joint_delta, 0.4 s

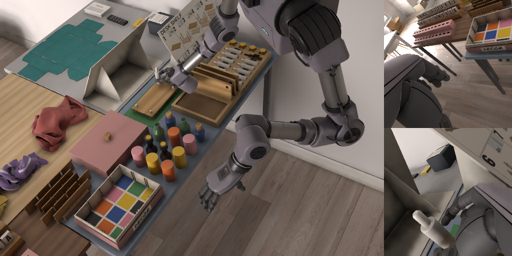R joints -3 18 49 115 52 26, 293 -576 64, 74 -53 -42, -63 -77 -13, 20, tips 15 22 124, 23 71 125, 5 43 72, -11 40 64, -27 38 58. L joints -22 12 136 8 -80 0, 334 301 322, -6 7 -100, -99 13 7, 96, tips 15 12 123, 26 -105 124, 5 -106 125, -16 -106 122, -40 -102 103. Torso joints 727. Base. Camera 564 931 1377, -17 -65 -75, -93 35 -9

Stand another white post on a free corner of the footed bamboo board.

R393513693560565434501t500500500i499500500m500501502r500500502l500500501 L500499500500500499500t500500500 B500500500
